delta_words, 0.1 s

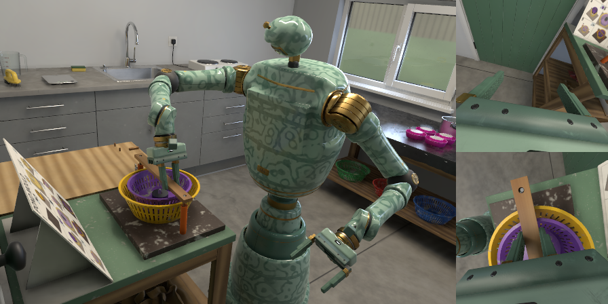R -127 529 938, 18 95 -25, -80 0 -60, 29. L 280 643 730, -76 48 -43, -55 -13 82, 110. Base. Camera 677, 4 40 92, 100 -9 0

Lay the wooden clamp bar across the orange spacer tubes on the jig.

R down 3 near 1 tipaway 0 close 12 L right 0 B500500500
